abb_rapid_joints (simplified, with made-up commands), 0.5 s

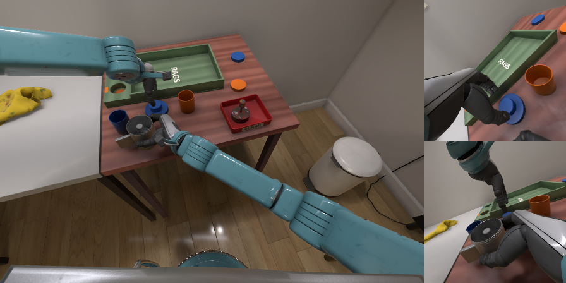R joints 39 -2 -62 80 0 -29 100, 495 212 43, 2 90 -44, 100 -2 0, 63, tips 16 8 124, 20 85 125, 5 86 126. L joints 106 34 -118 92 53 -57 87, 619 199 78, 0 0 -100, -98 -18 0, 54, tips 15 -12 124, 21 -81 125, 4 -82 125. Torso joints 252. Camera 161 1 513, 55 1 -84, 2 -100 0
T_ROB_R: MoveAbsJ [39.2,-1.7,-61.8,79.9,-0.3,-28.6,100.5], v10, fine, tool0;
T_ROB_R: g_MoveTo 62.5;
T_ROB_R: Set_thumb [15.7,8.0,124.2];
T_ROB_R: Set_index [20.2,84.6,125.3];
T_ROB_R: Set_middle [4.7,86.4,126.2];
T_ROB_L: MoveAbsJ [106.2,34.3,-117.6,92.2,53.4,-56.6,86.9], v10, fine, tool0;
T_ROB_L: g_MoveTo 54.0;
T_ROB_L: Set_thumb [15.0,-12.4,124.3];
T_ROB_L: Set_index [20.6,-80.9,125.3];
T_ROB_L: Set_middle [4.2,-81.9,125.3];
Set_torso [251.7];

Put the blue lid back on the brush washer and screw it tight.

T_ROB_R: MoveAbsJ [39.3,-1.7,-61.8,79.9,-0.1,-28.6,100.5], v10, fine, tool0;
T_ROB_R: g_MoveTo 47.4;
T_ROB_R: Set_thumb [18.7,42.1,118.2];
T_ROB_R: Set_index [19.2,62.7,122.3];
T_ROB_R: Set_middle [5.2,74.3,124.5];
T_ROB_L: MoveAbsJ [103.9,31.9,-117.0,90.1,52.0,-61.1,93.9], v20, fine, tool0;
T_ROB_L: g_MoveTo 54.2;
T_ROB_L: Set_thumb [15.1,-12.7,124.3];
T_ROB_L: Set_index [20.6,-80.2,125.3];
T_ROB_L: Set_middle [4.3,-81.8,125.3];
